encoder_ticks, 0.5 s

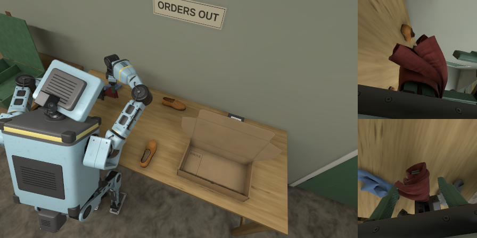R joints 148 24 -97 82 120 -91 130, 540 -85 230, -5 16 -99, -95 -31 0, 76. L joints 131 32 -109 109 -55 -7 -124, 538 -72 165, 30 -94 -17, 2 -17 98, 4. Torso joints 319. Base. Camera -269 -641 1071, 60 6 -79, 19 -98 6
3737,2321,946,2977,3414,1015,3531,76,3535,2408,813,3289,1422,1969,634,4,319,0,0,2048

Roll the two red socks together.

3684,2320,931,3030,3369,1079,3565,84,3535,2408,813,3289,1423,1969,634,0,319,0,0,2048
